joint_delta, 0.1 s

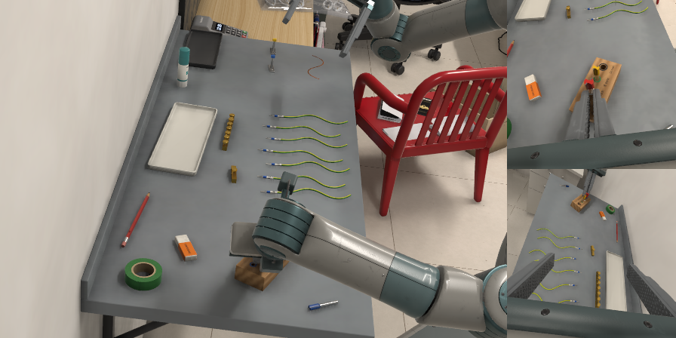R joints 41 33 -10 128 82 -94 145, 550 -140 245, 32 73 -60, 92 -8 39, 128. L joints 36 49 -18 82 -85 95 -71, 614 373 47, 6 -68 -73, -100 -9 0, 7. Torso joints 711. Camera 661 1509 934, -1 -85 -53, -99 -6 11

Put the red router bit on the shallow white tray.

L498498501497502499498501
